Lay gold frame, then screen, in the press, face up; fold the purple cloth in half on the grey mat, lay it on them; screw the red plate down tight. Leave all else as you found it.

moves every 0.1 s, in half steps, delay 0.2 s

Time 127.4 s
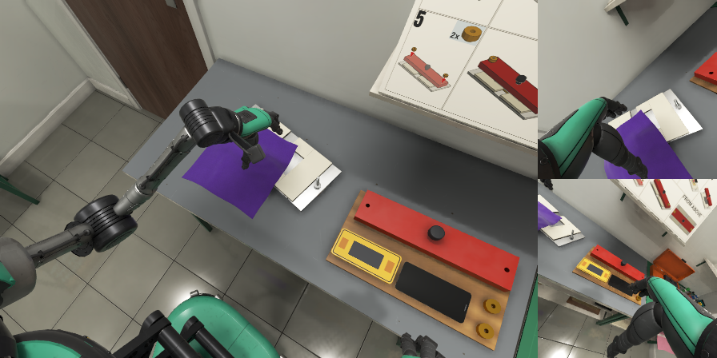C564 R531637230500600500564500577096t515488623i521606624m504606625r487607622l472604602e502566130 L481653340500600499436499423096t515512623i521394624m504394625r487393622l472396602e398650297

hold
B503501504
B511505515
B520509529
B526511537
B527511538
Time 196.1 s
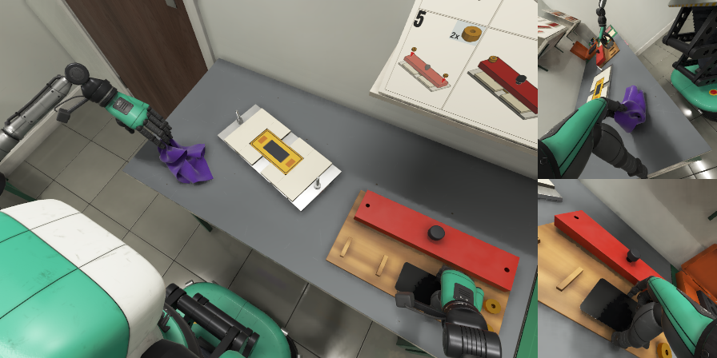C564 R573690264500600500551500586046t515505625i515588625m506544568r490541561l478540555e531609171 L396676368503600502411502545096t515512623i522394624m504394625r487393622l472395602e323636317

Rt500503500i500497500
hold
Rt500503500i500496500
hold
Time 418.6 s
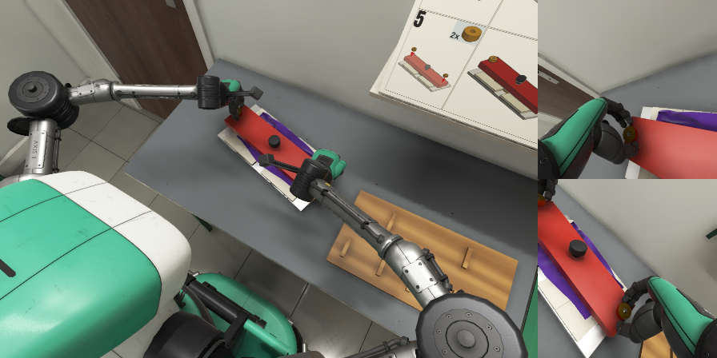C564 R513678332500600500545500589033t515523624i523571625m506571625r490540566l479539559e543601240 L459678390500600501494501400032t515477624i524430625m506429625r490460566l479461559e373615350

R500500500500506500500i500496500m500495500 L499500498498504501500t500495500
R497500499500508500500t500505500 L498500501500506500500t500495500i500504500m500505500
R499500498500508500500t500505500i500496500m500495500 L500498500500508500500t500501500i500504500m500505500
R499500498500514500500t501501500i501500500m500499500 L500498500500514500500t500501500i500504500m500499500
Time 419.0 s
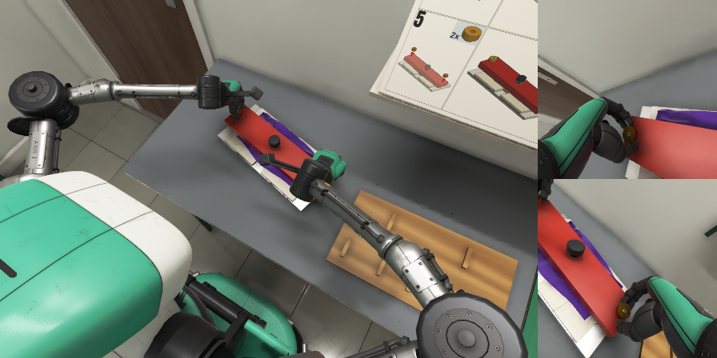C564 R514679332500600500548500588027t515526624i523569625m506568625r490540566l479539559e543601241 L459679389500600500493500400027t515474624i524433625m506432625r490460566l479461559e373615350

R500500500500522500500t501511497i499495499m500495498r500500498l500500499 L500500500500522500500i500505500
R500500500499530498500t503522492i498489497m499490495r500500497l500500497 L499500498502530499500t500488497i499503499m500505498r500500499l500499499
R500498500499534498500t504529489i498486496m499486494r500500497 L499498498502534499500t501478494i499507498m500511497r500500497l501500497
R500498500500536500500t504524491i498487496m500490496r500500497l501501497 L499498498500536500500t501480494l501500497
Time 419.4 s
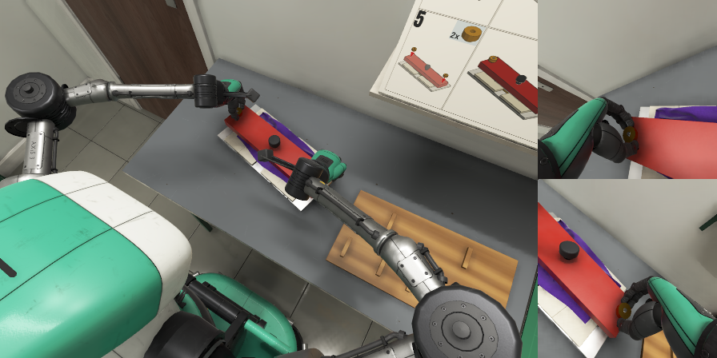C564 R514679332499600500557500582024t515528625i524568625m506566625r490540566l479539559e542600243 L459679390500600500482500402026t515476625i524437626m506432625r490460566l479461559e371615350

R500498500500538500500t505525491i498486496r500500497 L500498500500538500500t501480494i499508497m500510496r500500497l501499497
R500498500499538498500t506526490m500490496r500500497l501501498 L500498500500538500500r500500497l501500497
R500498500499536498500r500500497l500500498 L500498500500534500500t499478493i498508497m499511496l500500498e480498494
R500498500500524500500i498487496l500500498 L500498500500522500500t498475491i498510496m499512495r500500497l500500498
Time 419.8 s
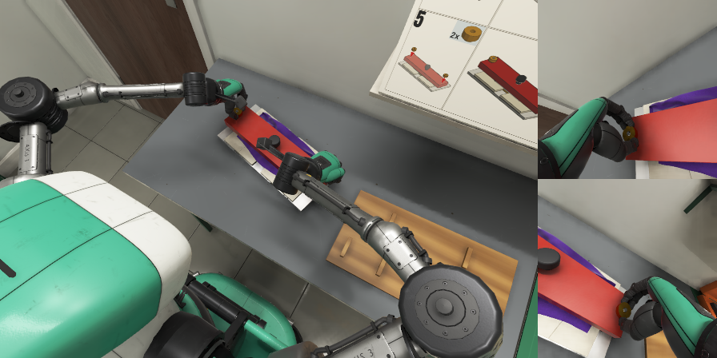C564 R513679332500600500576501565019t512531624i524566625m506563624r490540562l479540555e540600249 L459679389500600501457500410020t518471624i524438625m506435625r491460562l479461556e365617349

Rt508526490r500501497l500500498 Lt497473490i499511496m500513495l500500498
Li499511496r499499497l500499498
Lt496473490
R501498502500502500500t509526490r500501499l500501499 L500498500501502497500t495473489l500499499
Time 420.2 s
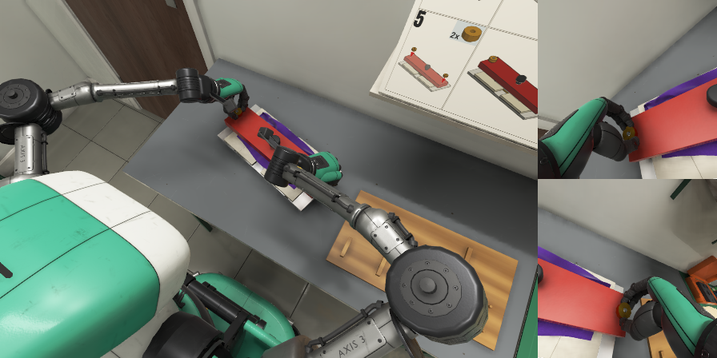C564 R513679332500600500586500551019t511531624i524566625m506563624r490540559l479540553e537599253 L459679389499600501443500418018t520470624i523438624m505436625r491460559l479460553e363617348

R500498500500516500500 L500498500499516498500
R500498500500530500500t510526489r500501499l500501499 L500498500500530500500r500498499l500499499
R501498502500536500500 L500498500500538500500t494474489
R501498502499538498500e479494530 L500498500500540500500
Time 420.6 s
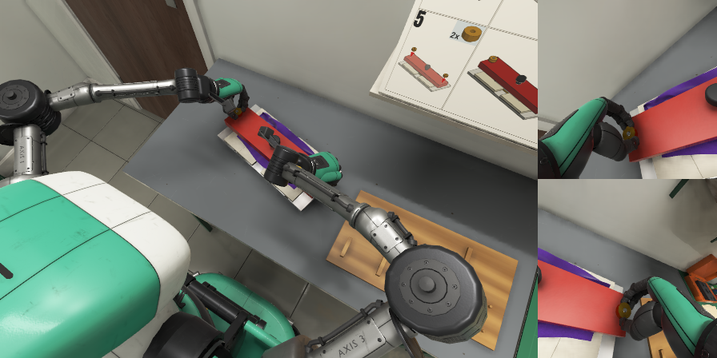C564 R513679332500600500588500547019t511531624i524566625m506563624r490542557l478541552e537599254 L459679389500600500439500421018t520470624i523438624m506436625r490459557l479459552e361617348

R501498502499540498500t511526490i497487495r499501499 L500498500500538500500
R501498502500540500500 L500498500502538499500t493474490
R501498502500540500500 L500498500500540500500
R501498502500536500500t513527489 L501498502500538500500t490474490
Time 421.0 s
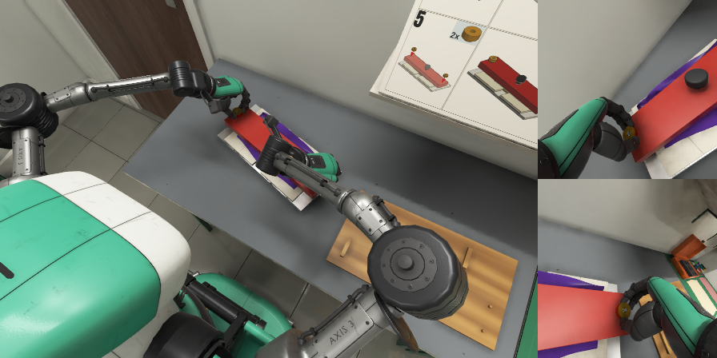C564 R513679331500600500598500522018t511531623i524565625m506563624r490542556l478542551e533599260 L459679389500600500420500440018t520470624i523438624m506436625r490458556l478458551e359619347

R501498502500524500500 L501498502500524500500
hold
Rt515527489 Lt487474489
hold
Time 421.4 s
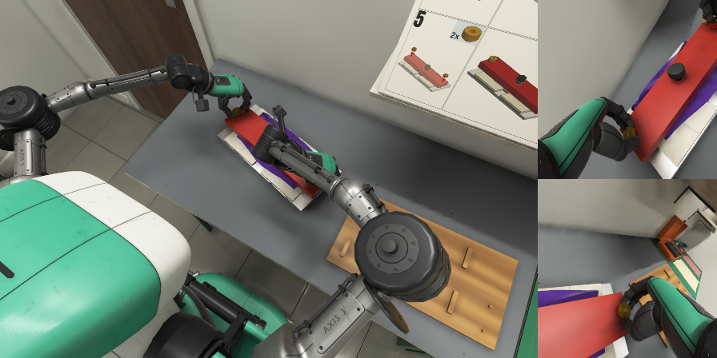C564 R513679331500600500600500498018t510531623i524565624m506563624r490543556l478542551e530601265 L459679389500600501408500460017t522470624i523438624m506437625r490458556l478458551e359621347

R501498502500504500500 L498498501500504500500
R501498502500516500500t516527489i497487496 L498498501500512500500t486474489m500511495e503496501
R501498502500530500500 L498498501500520500500
R501498502500538500500t517527489 L498498501500524500500
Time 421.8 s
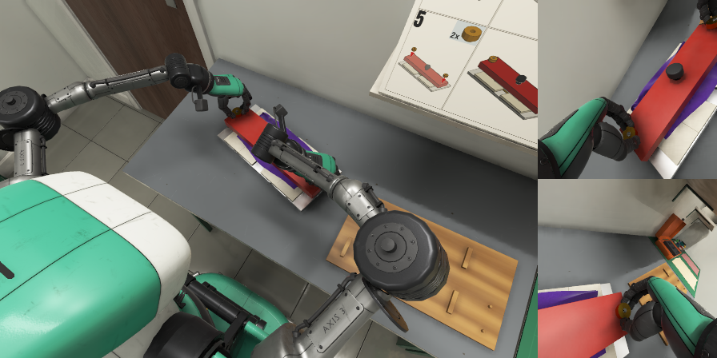C564 R513679331500600500600500497018t510531623i524565624m506563624r490543556l478542551e530601265 L459679389500600501408500461017t522470624i523438624m506437625r490458556l478458551e359621347

R499498503500538500500 L499498503500524500500
R500498504500524500500t518527488i497486495m500493497 L499498503500516500500t485475489i499509497m501513494
Rt517526489i498485495m500498500
L500498504
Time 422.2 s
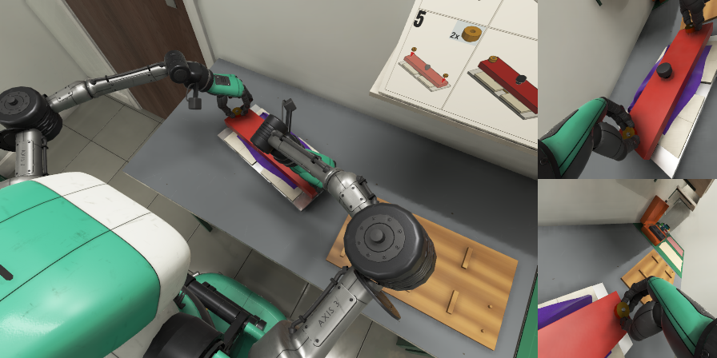C564 R512679330500600499596500472014t511532623i523566625m506558622r490543556l478542551e528603269 L459679388500600501403500476016t522469624i524439624m505436625r490458556l478458551e360621348

hold
R504498510502502499500 Li499506498
R504498510502514499500t515524490m500496498e489494509 Lt489477490i500501500
R503498508500528500500e487500513
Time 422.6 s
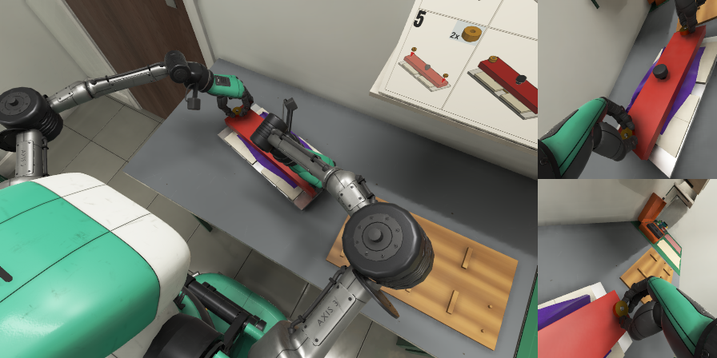C564 R512679331500600499596500471013t513533623i523566625m506557623r490543556l478542551e527603269 L459679388500600500403500477013t517468623i523444623m507435625r490458556l478458551e360622348

R503496508500534500500 Lt490478490m498516493
R503498508502536499500
R503498508502538499500
R503498508500538500500t513521491e482502516
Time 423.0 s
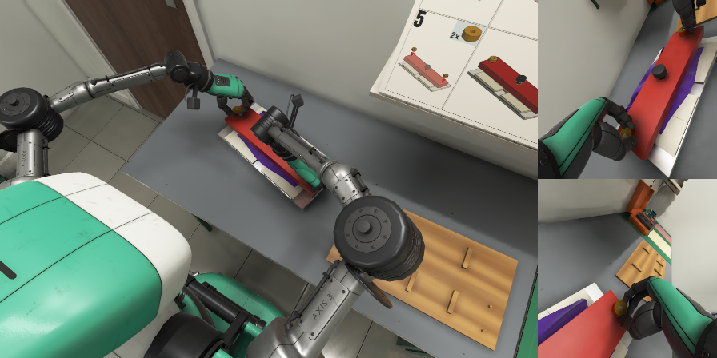C564 R512679331500600499589500454010t514535623i523566625m506553621r490543556l478542551e525604272 L459679388500600500403500477013t516467623i523444623m507434625r490458556l478458551e360622348

R504496507500538500500t509522491i499483495m500496499e479494515 Lt491480491i498505498m500517492
R506496506502536499500e482496513
R506498506502526499500t499520491i499489497m500496499
Rt499519492i499493498m500497500
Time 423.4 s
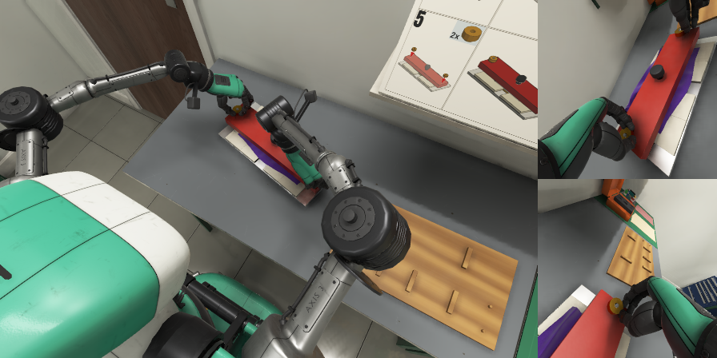C564 R511679332500600499573500432000t520543621i522556622m506551620r490543556l478542551e522605275 L459679388501600500403501477011t515466623i522445623m507434625r490458556l478458551e360622348

Rt500518492i499492498m500497500
Rt502517492i500491497
Rt502517492i499490497m499496499 Lt495484494i500503499m498514494
R507500503t501510495i500495498m500501500r500500501l500500501 Lt496493498i500501500m499506498
R504500502t499491501i501508500m500514503r501497503l500499503 L498498504t500501500i500499500m501500500
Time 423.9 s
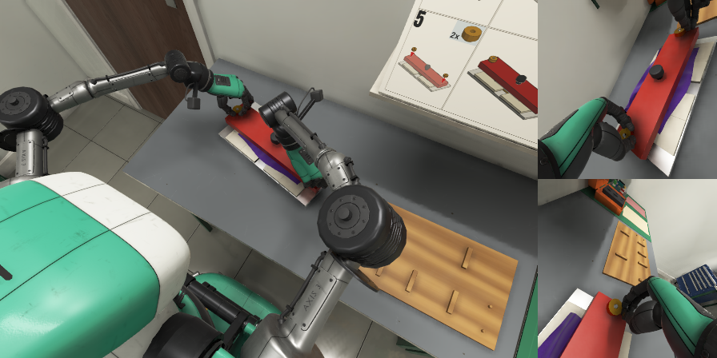C564 R511679332500600500567500426000t517546620i522555624m506549621r490543556l478542551e520605276 L459679388501600500403501477011t515466623i522445622m508434625r490458556l478458551e360622348

Rt498475504i501517501m501521504r500498506l500499505 L498498504m501499500
Rt498473504i501520502m500519504r500499508l501498507 Lt499502500i500498500m500499500
Rt500478502i501515501m500514501 Lt498502500i500498500m500499500
Rt500491500i500505500r500500504l501499503 Lt498505500i500495501m500496500
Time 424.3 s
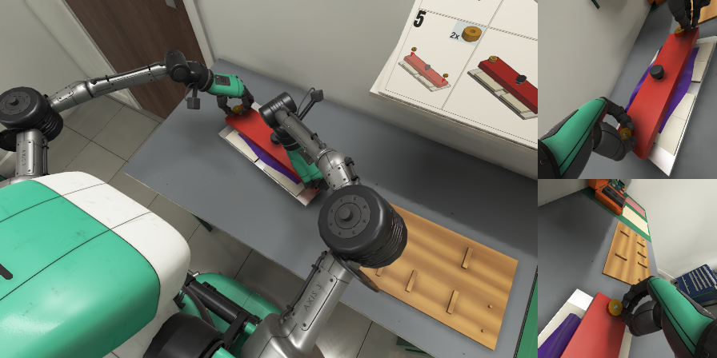C564 R512678332500600500567500426009t515538622i523563624m506561624r490540559l478541554e521605276 L459679388501600500403501477015t516468623i522444623m508432625r490458556l478458551e360622348

R501500502m500504500 L499498503t498513500i500485501m499490499r500502503l500501504
R505500504 L499498506t499514501i501481502m499492500r500502506l500501503
R509500506t500501500 L499500506t500508501i501487501m499497500l501502506
R511500510 L499500506t501502501i501496501r500500502
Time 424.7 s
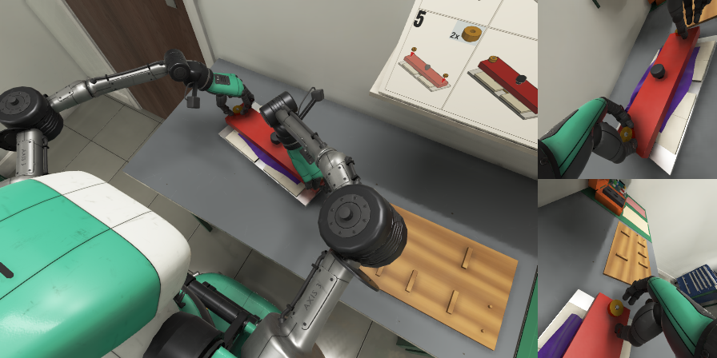C564 R512679332500600500567500426043t515518624i524576625m506575625r490540566l479539559e521605276 L459679389500600501403501477028t515474623i522436624m508427625r490458557l478459552e360622348

R513498513500488500500 L498498508500496500500r500500502l500500503
R514498515500470500500 L496498509500492500500r500501503l500500502
R512498511501442502500 L498498508500484500500r500500502
R509500506501414502500e524468466 L499498506500476500500r500500502e500496500
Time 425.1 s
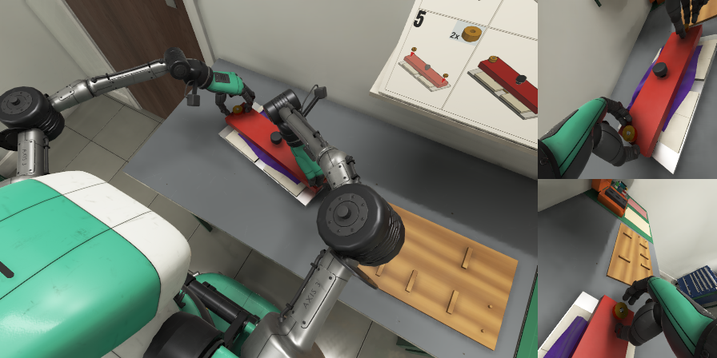C564 R514679334500600500568500427042t515518624i524576625m506575625r490540566l479539559e520606277 L459679390500600500403500477044t515482625i524424625m507424625r490460562l479461557e360622348

R504498502502398499500e531460452 L500496500500470500500r500500502e496486498
R500498500502394499500 L499496498502468499500
R499498498500394500500e546476434 L499498498500468500500
R499498498501398502500 L502498499500470500500
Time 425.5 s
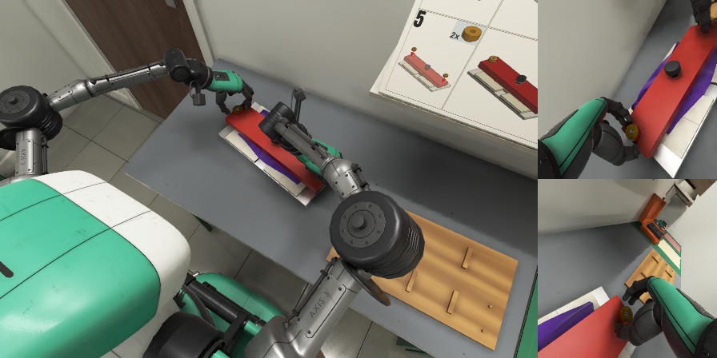C564 R516679337500600500597500477042t515518624i523576625m506575625r490540566l479539559e525600270 L458678392500600500408500461043t515482625i524425625m507424625r490460565l478461559e359620348

R499498498501422502500 L502500499500478500500
R499500498500454500500e523496462 L500500500500486500500
R500498500500478500500
hold
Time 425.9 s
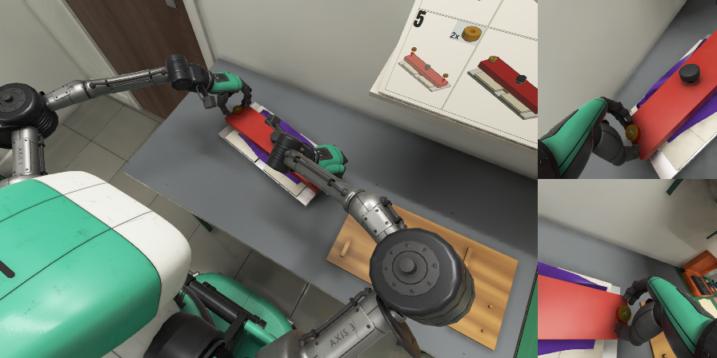C564 R516679336500600499589500546042t515518624i523576625m506575625r490540566l479539559e534598257 L458678392500600501418501443043t515482625i524425625m507424625r490460566l478461559e359618347

hold
R500500500
Rt500501500i500499500m500499500 Lt500498500i500502500m500501500
R497500499t500504500i500496500m500496500 L501502497t500494500i500505500m500505500
R494502501m500496500 L501506494i500505500
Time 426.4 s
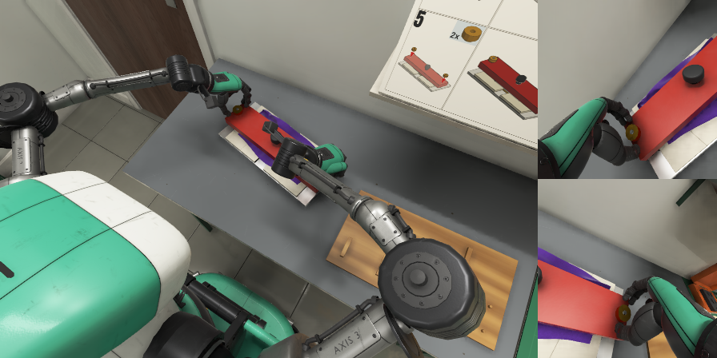C564 R516679336500600499584500554042t515518624i523576625m506575625r490540566l479539559e535597255 L458678392500600500420501440043t515482625i524425625m507424625r490460566l478461559e359618347

Rt500504500i500496500m500496500 L501506494t500495500i500505500m500505500
Rt500503500i500496500m500496500 Lt500495500i500505500m500505500
Rt500503500i500496500m500496500 Lt500495500i500505500m500505500
Rt500503500i500496500m500496500 Lt500494500i500505500m500505500
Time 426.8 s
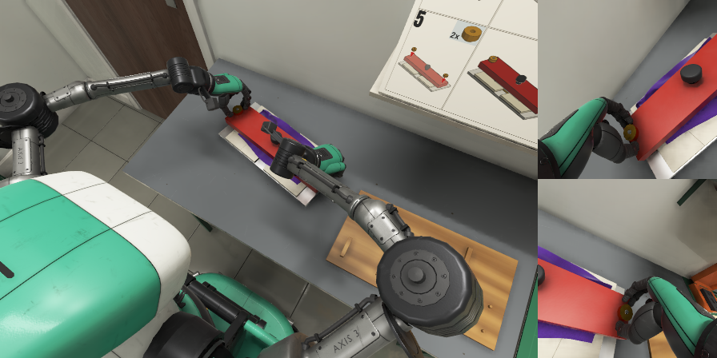C564 R515679337500600499584500554034t515522624i523572625m506571625r490540566l479539559e535597256 L458679391500600500420501440032t515476625i524430625m507429625r490460566l478461559e359618347

Rt500503500i500496500m500496500 Lt500500499i500506500m500505500
Rt500503500i500496500m500496500 Lt500496499i500502500m500501500
Rt500499500i500496500m500496500 Lt501484495i499507497m499506497r500499498l500500499
Ri500496500m500501500 Lt502473491i498511496m499510495r500500497l501500497
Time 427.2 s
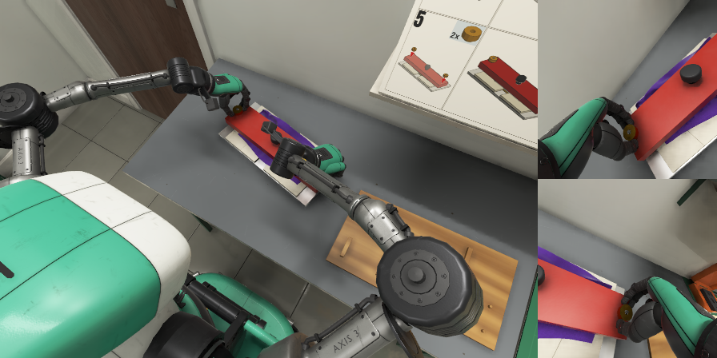C564 R515679337500600499584500554026t515525624i523566625m506566625r490540566l479539559e535597256 L458679391500600501420501440024t515474625i524435626m507434626r490460566l478461559e359618347

Ri500496500m500501500 Lt503469488i498514495m499513494r500500497
Rt500504499i500499499m500498499 Lr500500497l501499497
Rt501514497i499495498m500492498r500500498l500500498 Lr500500497
Rt501516496i499494498m500492497r500500497 Lt502471489i497514495r500500497l500500498
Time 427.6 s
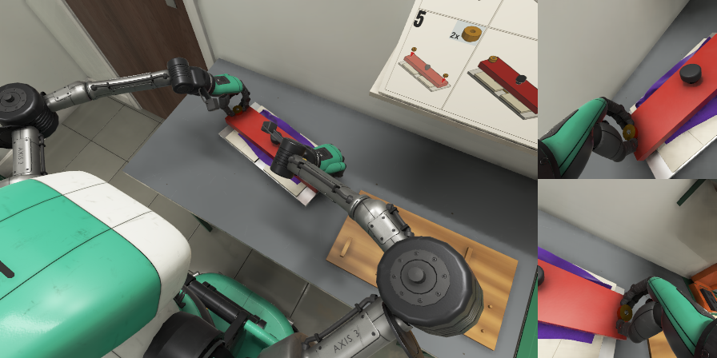C564 R516679337500600499584500554025t515524624i524563626m506566625r490540566l479539559e535597256 L458680391500600500420500440021t516471624i524436625m506435625r490460563l479461557e359619347

R499498498t501515496i499493498m500492497r500500497l501500497 Lr500500497l500500498
R497498499t501518495i499491497m499491496r500500497
Rt501519495m499490496r500500497l501501497 Lr500499497l500499498
Rm499489496r500500497
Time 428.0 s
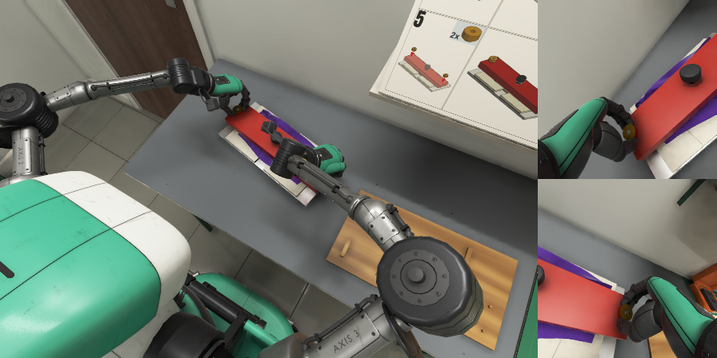C564 R515679337500600499584500554021t516527624i524562625m506564625r490540563l479539557e535597255 L458679391500600500420500440020t516471624i524436625m506435625r490460560l479460554e359619347

R499498498t501519494i498491497r500500497l500500498
Rr500501497l500500498 Lr499499499l500499499
R499498498500506500500t502521494i498490497m500488495l500500498 L500496500500506500500
R499498498500520500500t502523492i498488496m500486494r500501498l500501498 L500496500500520500500
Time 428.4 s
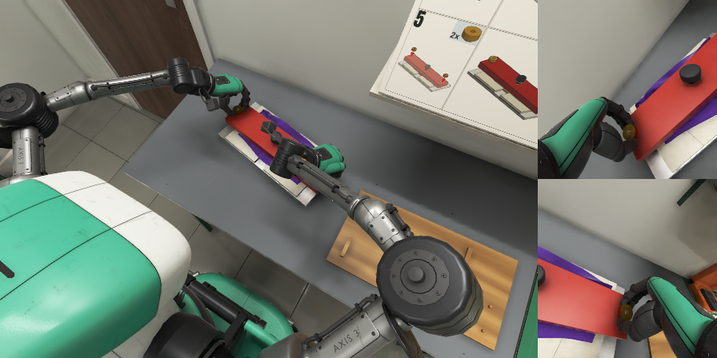C564 R515679337500600499584500554020t515528624i524562625m506564625r490540560l479540554e535597256 L458679391500600500420500440020t515471624i523436625m506435625r490459557l478459552e359619347

R499498498500532500500t502526490i498487495m500485493r500501498 L498498501500532500500r500498499
R499498498500538500500t503526490l500501499e479498530 L498498501502536499500
R501498497500538500500t505526491m499484493r499501499l500501499 L500496500502538499500
R501498497500538500500t507526491r499502499 L500498500500538500500t496471489i499516495
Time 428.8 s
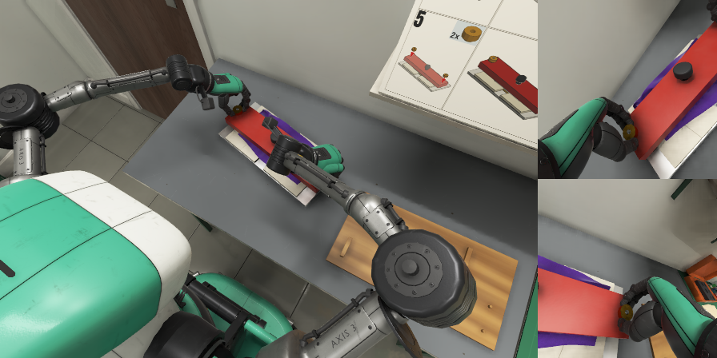C564 R515679337500600500590500543020t513528624i524561625m506565625r490541557l479541552e534598258 L458679391500600500413500451020t518471624i523435625m506436624r490458556l478458551e359620347

R500498496500534500500 L501498497500532500500
R500498496500520500500t511526490i497490496m499482492 L501498497500520500500t494471489m500509496e506500501
hold
hold
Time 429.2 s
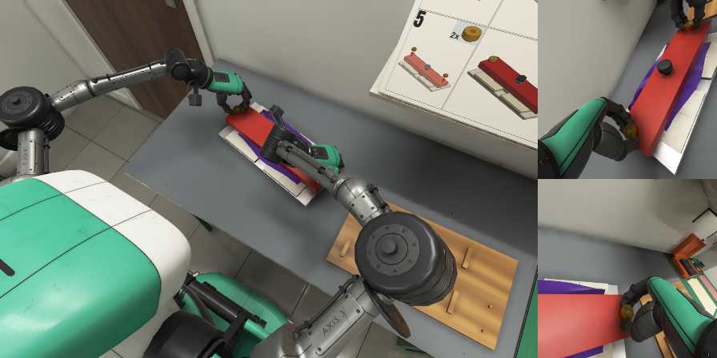C564 R515679337500600500598500519019t509529623i525560624m506566626r490543556l478542551e530598264 L458679392500600500403500475019t518470624i524434626m505438624r490457556l478458551e360622348

Rt514526491
R500498496499504498500t514528490i497488496m499481492 L501498494500504500500t498471488i497518494m500509496
R501498494500512500500t515529489m499481491 L501498494500516500500
R501498494498518501500 L501498494500526500500
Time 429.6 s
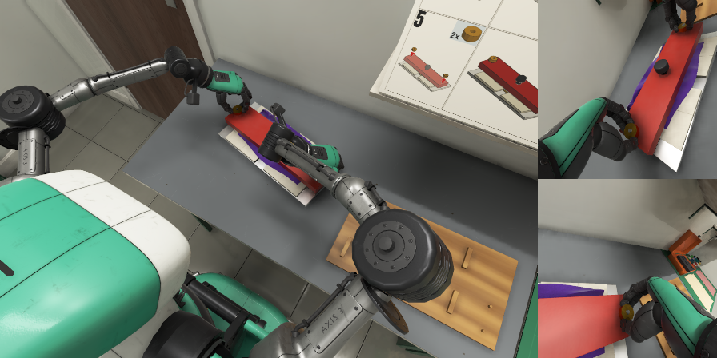C564 R515679337500600500599500516019t509529623i524560624m506566625r490543556l478542551e530598264 L458680392500600500402500478019t517470624i524434626m505438624r490457556l478458551e361622348

R502498496498520501500i497487495 L501498494500530500500
R502498496500520500500t515529489 L501498494500530500500t497470488i498520493
R501498494500520500500 L502498492500530500500
R501498494500518500500 L502498492500526500500
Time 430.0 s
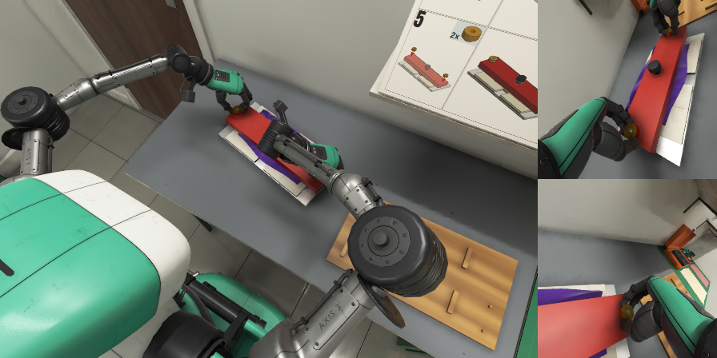C564 R515679337500600500600500508019t510529623i524561625m504565625r490543556l478542551e528599266 L458679392501600500401501490019t517470624i523433626m505439624r490457556l478458551e362623349

Rt516529488 L502498492500516500500t495470488m501507497
R501498494500506500500
Rt517529488i496487495 Lt493470487m501506497
hold
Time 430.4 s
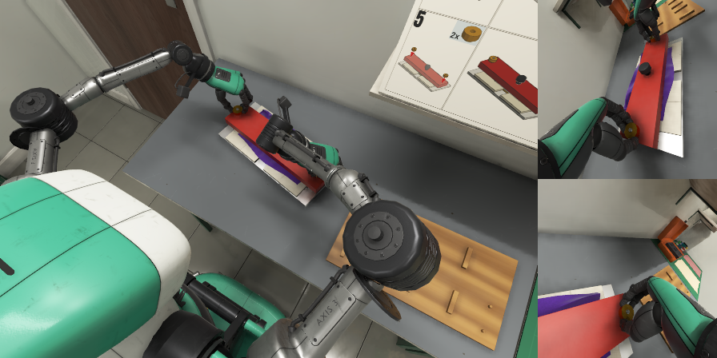C564 R515679337500600500600500497019t510529623i525560624m504565625r490543556l478542551e527600267 L458679392501600500400501508018t518470624i523433626m505440623r490457556l478458551e365625350

L501496497500500500500
Rt517530488
Lt492470487m500506497
hold
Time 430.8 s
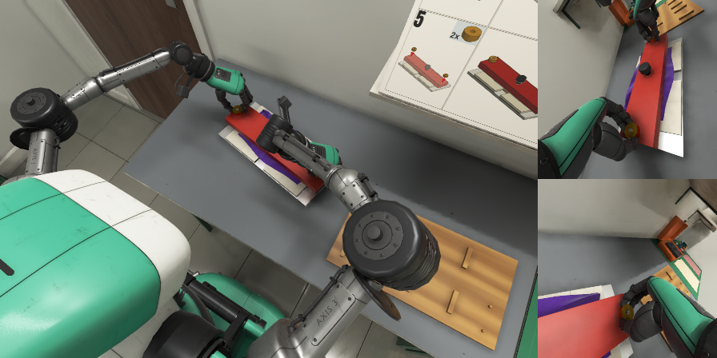C564 R515679337500600500600500497019t511529623i524560624m504565625r490543556l478542551e527600268 L458679392501600500400501508019t518470624i523433626m506440624r490457556l478458551e365625350

L501498497500500500500
hold
Rt517530487
hold
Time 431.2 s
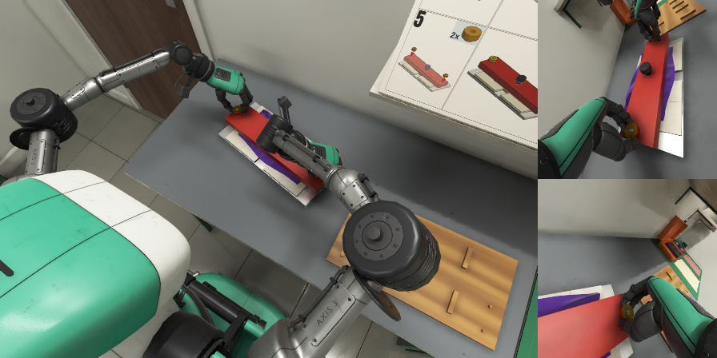C564 R515679337500600500600500497019t512529624i524561625m504565625r490543556l478542551e527600268 L458679393501600500400501506019t517470624i523433626m506440624r490457556l478458551e365625349

Rt513525491i497488496m501485494 Lt496476491i499517495m500504498
Rt506510498i499495499m501494498 L501498494501506502500t497491497i500507498m500502499
Rt500499500i500501500m499500500 L501498490501508502500t500501500i500499500m500499500
Rt500499500m499501500 Lm500499500
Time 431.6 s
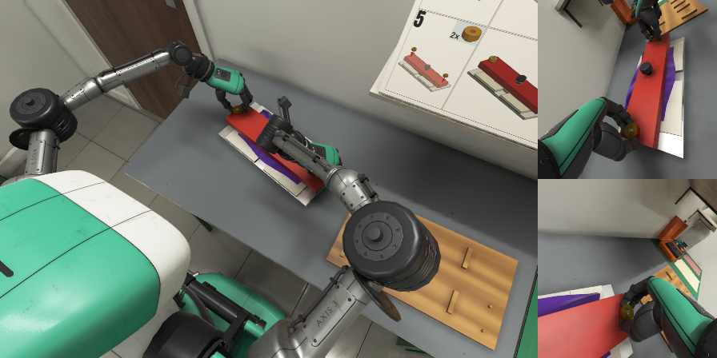C564 R515679337500600500600500497019t512529624i524561625m505565625r490543556l478542551e527600268 L458679393502600500400501506019t517470624i523433626m506440624r490457556l478458551e365625349

Rt500499500i499502500m499501500 L499498491t499501500i500498500m500498500
Rt501499500i499502500m500502500 Lt499501500i500498500m500498500
Rt501496500i500506500m500505500r500499501l500500501 Lt499504500i500495500m501494500r500501501l500500501
Rt502490500i500513500m501510500r500498504l500499504 L500498496t499511500i500491500m501487501r500502504l501502503
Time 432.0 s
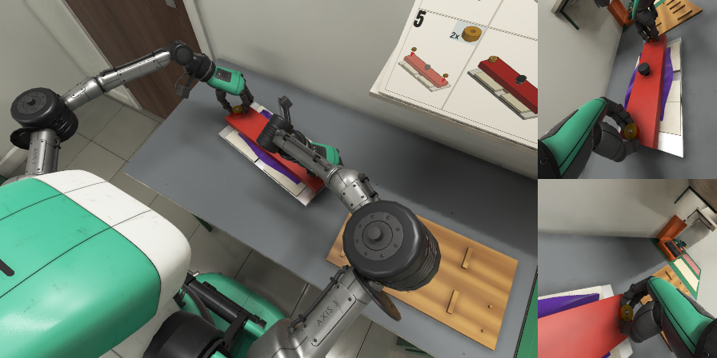C564 R515679337500600500600500496024t511526624i525563625m504566626r490543556l478542551e527600268 L459679392501600501400501509024t518473624i523431626m506438624r490457556l478458551e365625350

Rt503486500i499517500m502514500r500499503l501497504 Lt498514500i500487500m501479500r500501503l500501503
Rt502487500i499514500m502513500r500499506l500499504 Lt499513500i500489500r500501506l501502505
Rt501493500l500500503 Lt499508500i500494499m500492500
Rl500500503 Lr500500504l500500503
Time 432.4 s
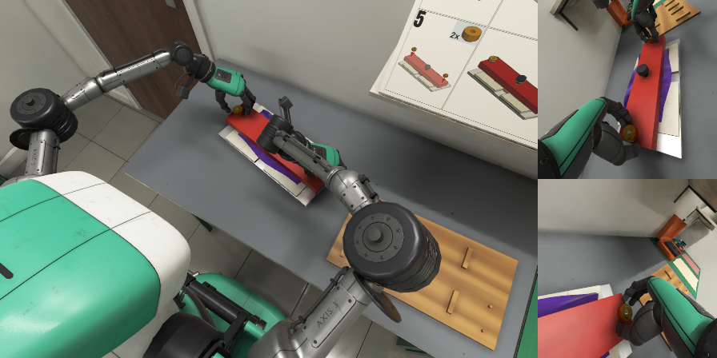C564 R515679336500600500600500495045t514516624i524577625m505577626r490542559l478540554e527600267 L459679391501600501400501509046t516483625i523421626m507423625r490459559l478460554e365625350

R500498500r500500502 Lr500500502l500500502
Rr500500502l501500502 Lr500500502l500500502
R500496500r500500502 L500498500
R500482500l501500501 L500482500r500501501
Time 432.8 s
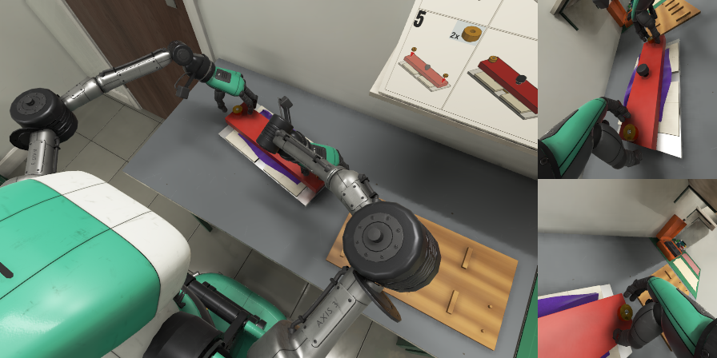C564 R515679337500600500600500495060t514509624i524584625m506585626r490541564l478539558e527600268 L458679391501600500400501509061t515491625i523415625m507415625r490459564l478461558e365625350

R499466498r500499501 L499464498r500501501
R501454490500496500500 L490452499500496500500
R504448476499492498500l500500501 L479450501500492500500
R506450454500482500500 L459450502498482501500
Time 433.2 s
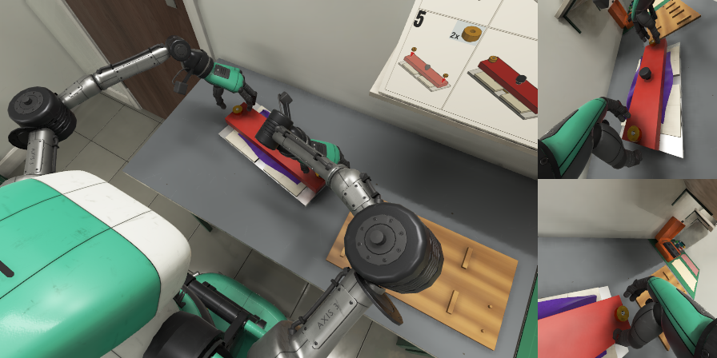C564 R515674336499600500600501496060t514509624i524584625m506585626r490540566l479539559e527598267 L458674391501600500400501509061t515491625i523415625m507415625r490460566l478461559e365624349

R508452434500474500500e535466420 L441452504499474503500
R511454423500470500500 L431452503499468503500e435480472
R510454421500468500500 L427452503500468500500e436482469
R509456424500470500500 L430454506500468500500
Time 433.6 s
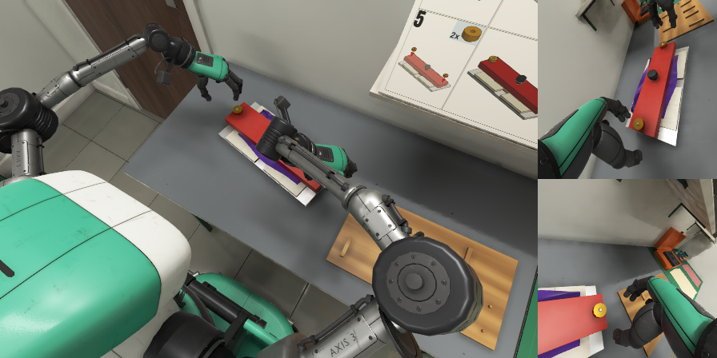C564 R517664326500600500599500511060t514509624i524584625m506585626r490540566l478539560e533592255 L449664392500600500400500494061t515491625i523415625m507415625r490460566l478461559e357621347

R508460429497472499500 L437460504498470501500
R508468445497478499500e525518423 L451468505499478503500
R506478461498484501500e521528447 L464478503499484503500
R503488479e514522473 L480488503
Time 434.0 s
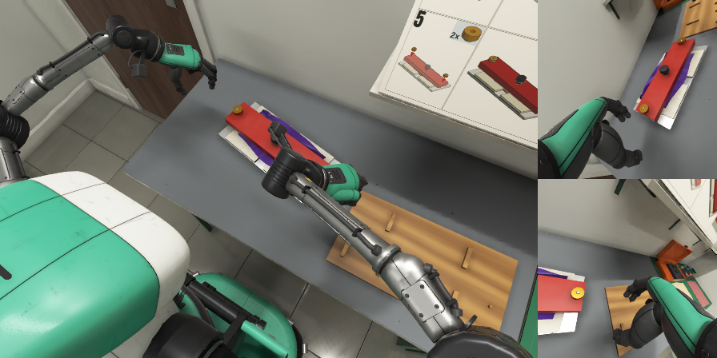C564 R519655310500600500595500532060t514509624i524584625m506585626r490540566l478539560e540591233 L434655393500600500404500471061t515491625i523415625m507415625r490460566l478461559e344619340

R501496494500498500500
R500500500 L500500500500500500500
hold
hold
